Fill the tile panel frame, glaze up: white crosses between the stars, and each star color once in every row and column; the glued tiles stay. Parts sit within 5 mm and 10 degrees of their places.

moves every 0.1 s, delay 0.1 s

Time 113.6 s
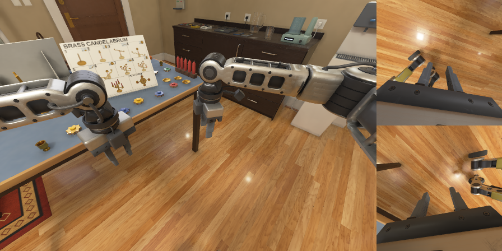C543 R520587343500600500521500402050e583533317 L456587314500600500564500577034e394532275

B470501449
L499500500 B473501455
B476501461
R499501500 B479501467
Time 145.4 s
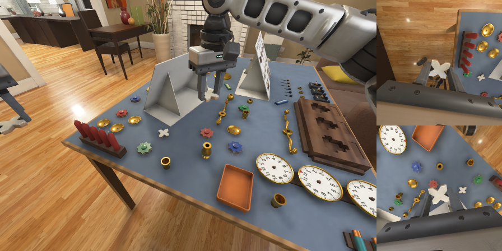C543 R519553343499600500410499457040e583515313 L406553312500600500558500582040e379521249

B510501551
R499499500501499500500 B511501556
B512500561
R499500500500500500500 B513500565
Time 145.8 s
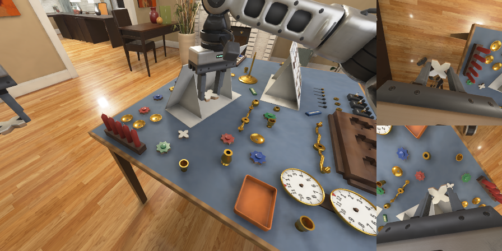C543 R519553343500600500410500457040e583515313 L405553312500600500558500582040e379521248

B513501569
B514501573
L499500499 B515501576
B516501578
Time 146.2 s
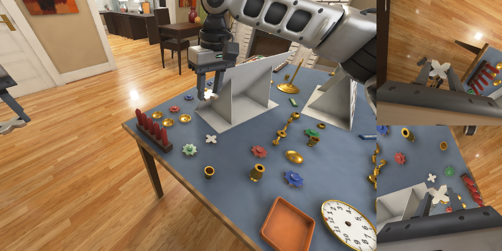C543 R519553343500600500410500457040e583515313 L405553312500600500558500581040e379521249

B516501580
B516501582
B516502583
B516502583
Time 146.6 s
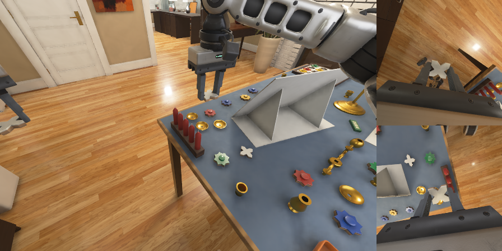C543 R519553343500600500410500457040e582515313 L405553312500600500558500581040e379521248

B516501583
B516501582
B516501581
B516501579
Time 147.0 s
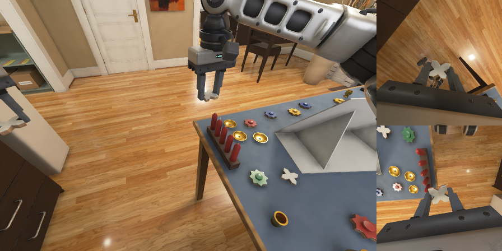C543 R519553343500600500410500457040e582515313 L405553312500600500558500581040e379521248

B515501576
B514501573
B514501569
B513501565
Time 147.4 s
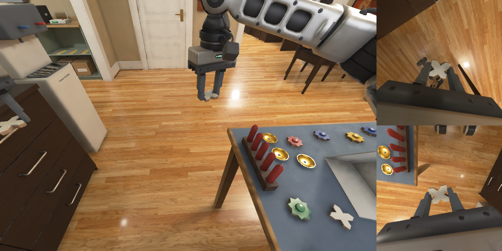C543 R519553343500600500410500457040e582515313 L405553312500600500558500581040e379521248

B512501561
B511500557
B510500551
R501500500 B509500545
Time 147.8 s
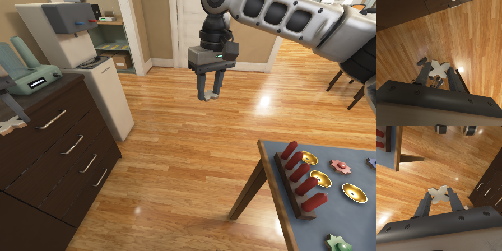C543 R519553343500600500410500457040e583515313 L405553312500600500558500581040e379521248

B508501540
L501500501 B506501534
B505500527
R501500500 B504500520
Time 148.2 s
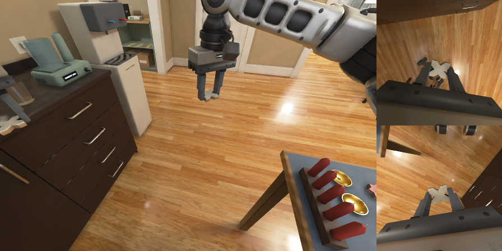C543 R519553343500600500410500457040e583515313 L405553312500600500558500581040e380521248

B503500513
R501500500 B501500507
hold
hold
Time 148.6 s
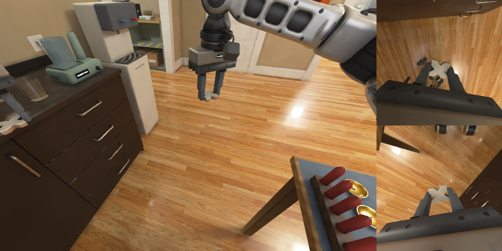C543 R519553343500600500410500457040e583515313 L406553312500600500558500581040e380521249

hold
hold
hold
B501500499
B504500497
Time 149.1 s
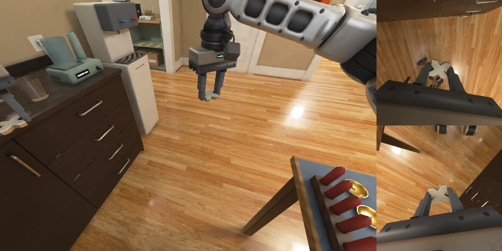C543 R519553343499600500410500457040e583515313 L406553312500600500558500581040e379521249

B509500494
B513500490
B517500487
B521500484
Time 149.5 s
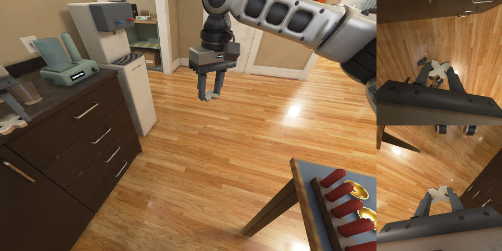C543 R519553343500600500410500457040e583515312 L406553312500600500558500581040e380521247

B526499481
B530499478
B533499475
B536499472
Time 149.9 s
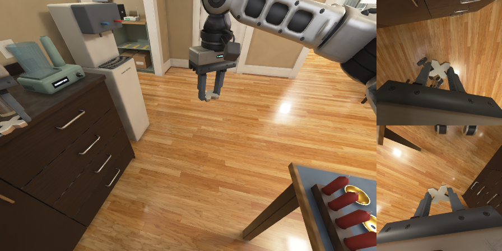C543 R519553343499600500410500457040e582515312 L406553312500600500558500581040e380521246

R501500500 B540499470
L501500501 B544499467
B548499464
B551498462
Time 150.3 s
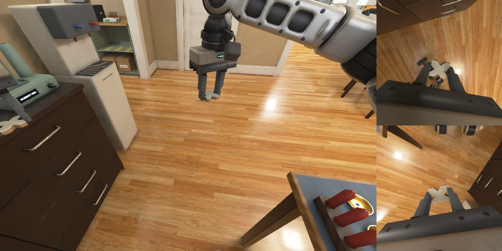C543 R519553343499600500410500457040e583515313 L406553312500600500558500581040e380521249

B554498460
B556498457
B559497455
B562497453
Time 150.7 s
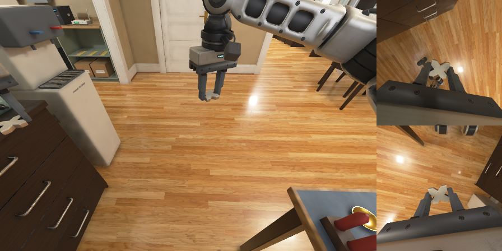C543 R520553343500600500410500457040e582515311 L406553312500600500558500581040e380521244

B564497452
B566497450
B568497449
B569497448
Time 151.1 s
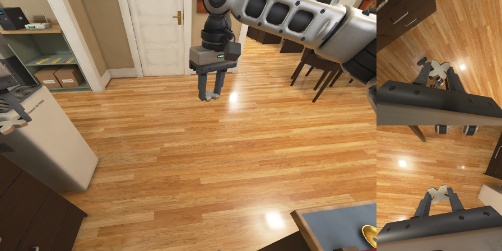C543 R520553343499600500410500457040e582515311 L406553312500600500558500581040e380521243

L500500501 B570497447
B572496445
B573496445
B574496444
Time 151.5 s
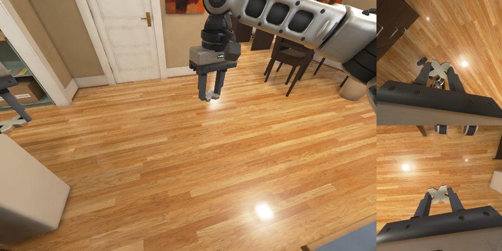C543 R520553343500600500410500457040e582515310 L406553312500600500558500581040e380521242

B574496444
B574496444
L501500500 B574496444
B574497444
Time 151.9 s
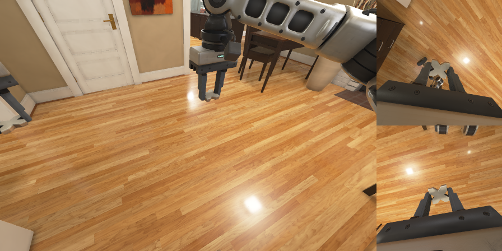C543 R520553343499600500410500457040e582515310 L406553312500600500558500581040e380521242

B574497445
B573496445
B572496446
B570496447
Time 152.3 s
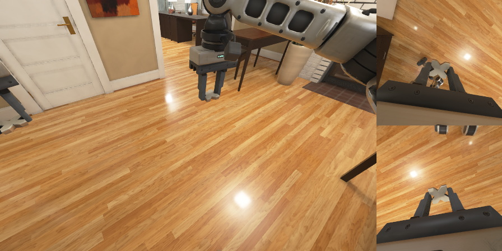C543 R520553343500600500410500457040e582515310 L406553312500600500558500581040e380521242

B568497448
B567497449
B566497451
B563497452
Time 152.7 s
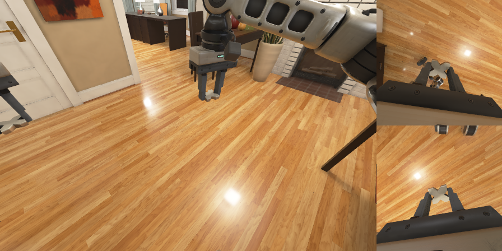C543 R520553343499600500410500457040e582515310 L406553312500600500558500581040e380521243

B560498454
B558498456
B556498458
L500500500 B553498460
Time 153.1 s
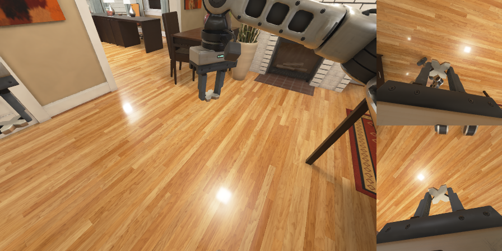C543 R520553343499600500410500457040e582515311 L406553312500600500558500581040e380521244

B549498463
B546498465
B543499468
B540499470
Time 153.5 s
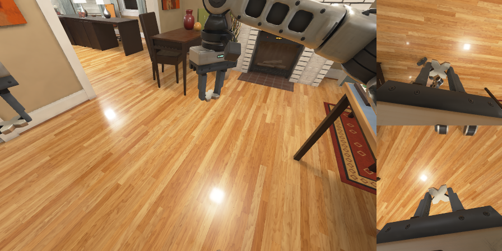C543 R519553343499600500410500457040e582515311 L406553312500600500558500581040e380521245

B536499473
B531500476
B527500479
B524500482
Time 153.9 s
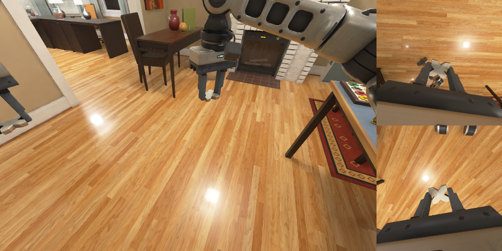C543 R519553343499600500410500457040e583515312 L406553312500600500558500581040e380521246

R499500500 L499500499 B520499485
B516500488
B511500492
B507500495
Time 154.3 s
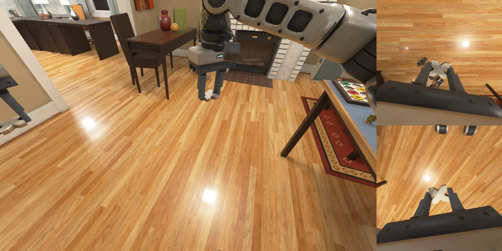C543 R519553343499600500410500457040e583515312 L405553312500600500558500581040e380521248

hold
hold
hold
B501500499
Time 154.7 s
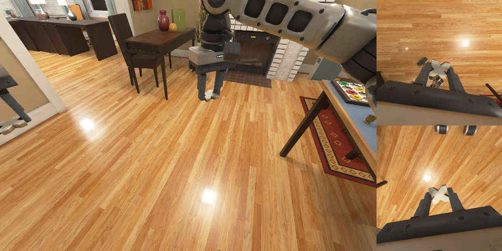C543 R519553343500600500410500457040e583515313 L405553312500600500558500581040e380521249

B504500497
B508500493
B513500489
B518500485
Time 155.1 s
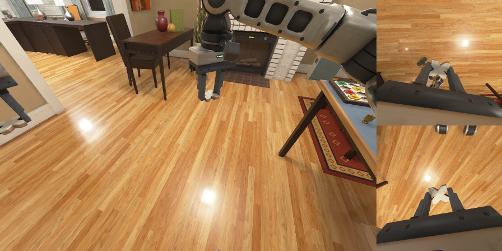C543 R519553343500600500410500457040e583515313 L405553312500600500558500581040e380521248

B522500482
B525499478
B529499474
L501500501 B534499471
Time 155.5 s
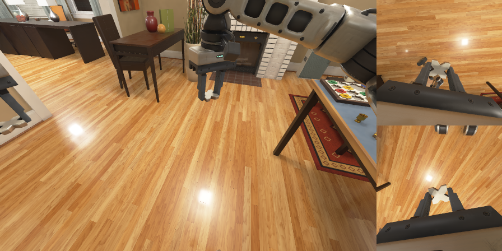C543 R519553343500600500410500457040e582515312 L405553312500600500558500581040e380521246

B538499468
B541499465
R501500500 B545498461
B548498458
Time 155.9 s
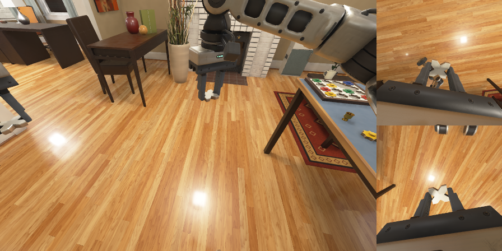C543 R519553343499600500410500457040e582515312 L406553312500600500558500581040e380521245

B551498455
B555498453
B558497450
B560497448
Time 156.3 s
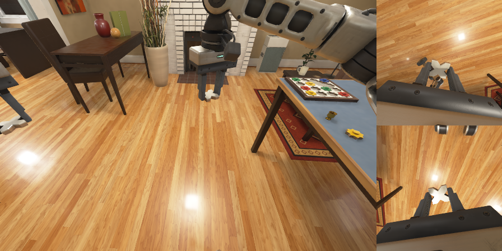C543 R519553343499600500410500457040e582515311 L406553312500600500558500581040e380521244

B562497446
R501500500 B565497444
B567496442
L501500501 B569496440
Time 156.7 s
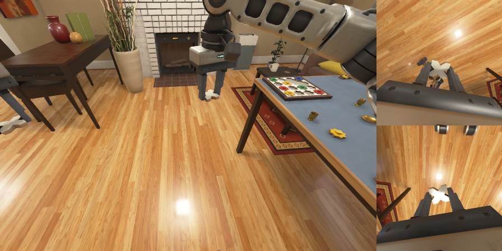C543 R520553343500600500410500457040e582515311 L406553312500600500558500581040e380521243

B570496439
B572496438
B573496437
B573496437
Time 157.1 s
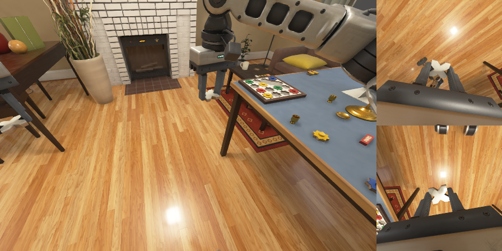C543 R520553343499600500410500457040e582515311 L406553312500600500558500581040e380521242

B574496436
B574496436
B574495436
B574495436
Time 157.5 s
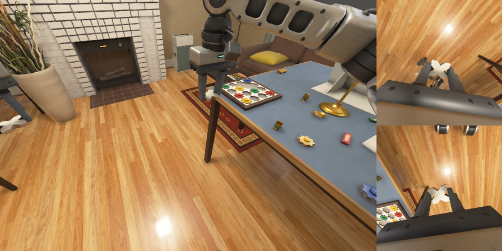C543 R520553343500600500410500457040e582515310 L406553312500600500558500581040e380521242

B573496437
B572496438
B571496438
B570496439
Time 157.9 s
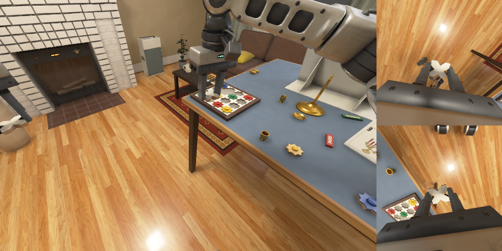C543 R520553343500600500410500457040e582515311 L406553312500600500558500581040e380521242

B568496441
B567497443
B565497444
B562497446
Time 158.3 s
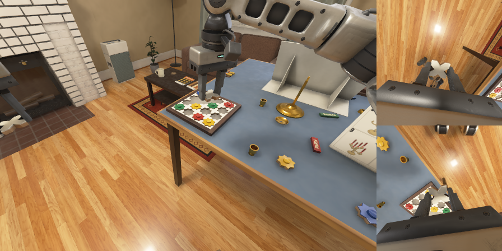C543 R520553343499600500410500457040e582515311 L406553312500600500558500581040e380521243

B559497448
B557497451
B554498453
B551498456
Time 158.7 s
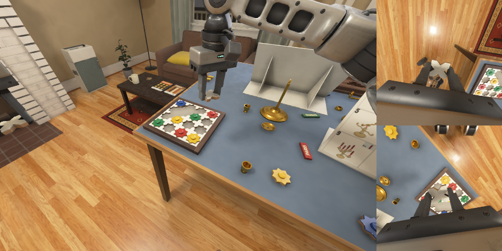C543 R520553343499600500410500457040e582515311 L406553312500600500558500581040e380521244

B547498459
B544498462
B540499465
B536499469
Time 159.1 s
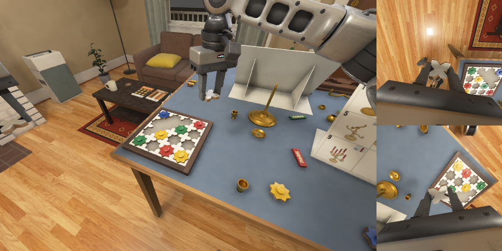C543 R520553343499600500410500457040e582515311 L406553312500600500558500581040e380521245

R499500499 B532499472
B529500475
L500500499 B525500479
L499500499 B520500483
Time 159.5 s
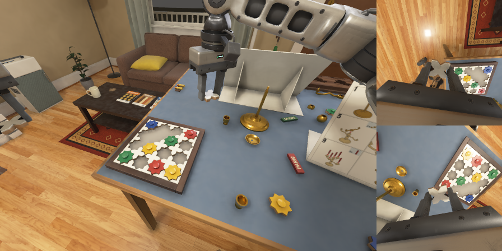C543 R519553343499600500410500457040e583515312 L406553312500600500558500581040e380521246

R500499500 B516500486
B511500490
B507500494
hold
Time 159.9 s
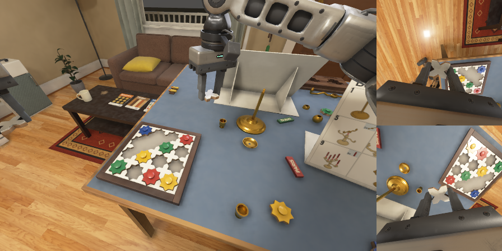C543 R519553343499600500410500457040e583515312 L406553312500600500558500581040e380521248

hold
hold
L505504502500501500500
L512508505500503500500
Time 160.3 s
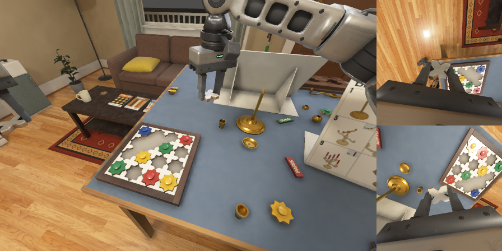C543 R519553343500600500410500457040e583515313 L406553312500600500558500581040e380521249

L521515510500505500500
L529520513500506500500
L535524515500508500500
L538526517500509500500
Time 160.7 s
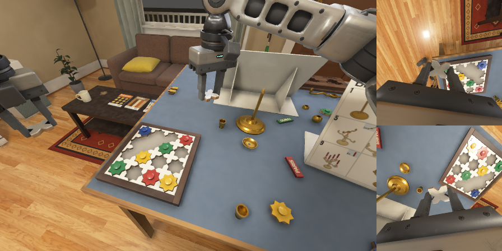C543 R519553343500600500410500457040e583515313 L416560317500600500564500576040e382523254

L539527517500509500500
L540527517501509499500
L539527518501509499500
L539527518500509500500
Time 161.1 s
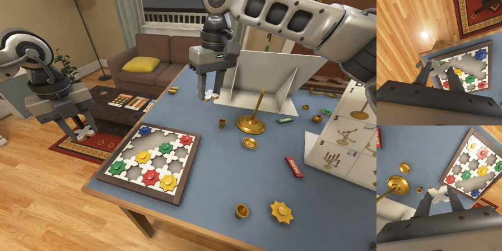C543 R519553343500600500410500457040e583515313 L434573324500600500575500567040e388526267

L539528517500509500500
L538528517501509500500e526509526
L536528516501508500500e526508523
L531528513500507500500
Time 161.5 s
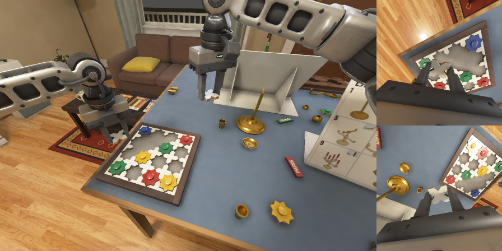C543 R519553343500600500410500457040e583515313 L451585332500600500583500556040e399531279

L522527509500507499500
L513524506501505499500
L505518503501503500500
L501513501
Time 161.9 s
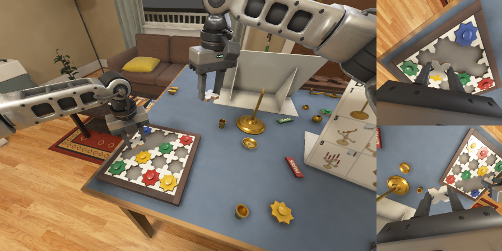C543 R519553343500600500410500457040e583515313 L459596336500600500588500548040e408536285

hold
hold
L500500500
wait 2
L500503500
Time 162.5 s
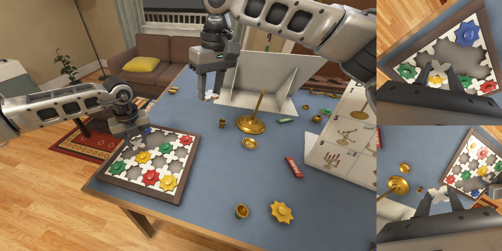C543 R519553343500600500410500457040e583515313 L459599336500600500588500548040e408538285

L501506501
L501508502
L500508501
L500508500
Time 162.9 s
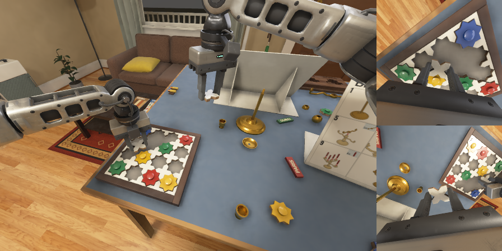C543 R519553343500600500410500457040e583515313 L459601336500600500588500548040e409539286

L500508500
L500508500
L500507500
L500505500
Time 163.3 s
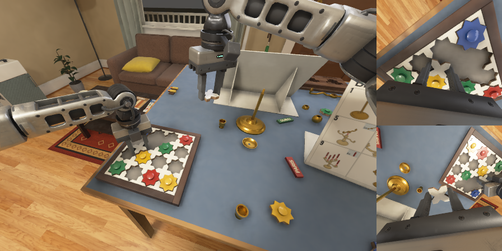C543 R519553343500600500410500457040e583515313 L459605336500600500588500548040e409540285

L500504500
hold
hold
L500501500500501500510
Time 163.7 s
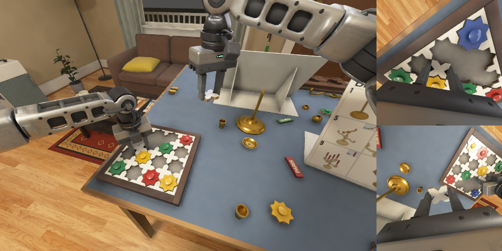C543 R519553343499600500410500457040e583515313 L459606336500600500588500548040e409541286

hold
L500501500500500500500
hold
R497502500 L500497500
R493507501 L500491500
